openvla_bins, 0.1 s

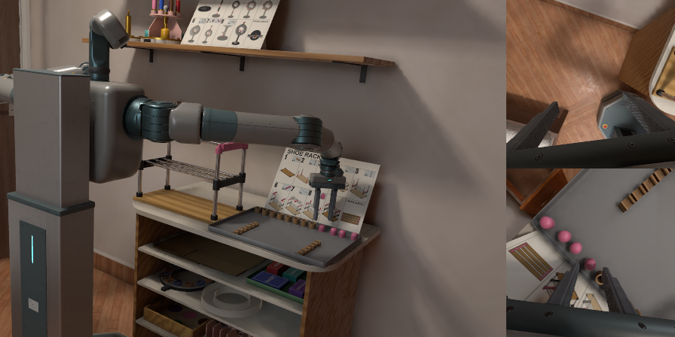R 266 185 1754, -9 97 21, -99 -6 -14, 46. L -729 -166 2012, -9 97 22, 99 11 -11, 128. Base. Camera 602, 8 -97 -22

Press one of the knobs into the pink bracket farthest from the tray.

128 128 128 128 128 128 91 128 128 128 128 128 128 255 128 128 128
